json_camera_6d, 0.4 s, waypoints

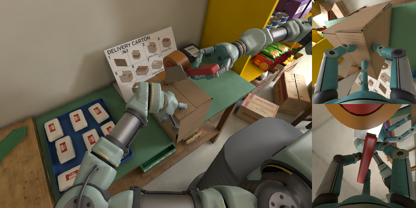R 136 -111 537, -86 46 -23, 48 88 -2, 55, tips 0 -11 144, 41 8 145, -39 37 146. L 67 15 660, 37 14 92, -49 87 7, 50, tips 0 33 147, 27 -16 146, -31 -16 146. Base. Camera 733, -2 -63 -78
{"right": {"position": [0.136, -0.111, 0.537], "rotation": [-0.194, 0.132, 0.972, 0.475, 0.879, -0.024], "gripper": 0.055, "thumb": [0.000, -0.011, 0.144], "index": [0.041, 0.008, 0.145], "middle": [-0.039, 0.037, 0.146]}, "left": {"position": [0.067, 0.015, 0.660], "rotation": [0.787, 0.477, -0.392, -0.493, 0.868, 0.067], "gripper": 0.050, "thumb": [0.000, 0.033, 0.147], "index": [0.027, -0.016, 0.146], "middle": [-0.031, -0.016, 0.146]}, "base": [0.000, 0.000, 0.000]}

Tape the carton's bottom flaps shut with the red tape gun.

{"right": {"position": [0.135, -0.111, 0.539], "rotation": [-0.179, 0.155, 0.971, 0.484, 0.873, -0.050], "gripper": 0.040, "thumb": [0.000, 0.011, 0.131], "index": [0.034, -0.004, 0.141], "middle": [-0.045, 0.019, 0.146]}, "left": {"position": [0.048, 0.000, 0.685], "rotation": [0.786, 0.471, -0.402, -0.496, 0.867, 0.046], "gripper": 0.035, "thumb": [0.000, 0.033, 0.147], "index": [0.030, -0.007, 0.146], "middle": [-0.027, -0.010, 0.146]}, "base": [-0.027, -0.002, 0.000]}
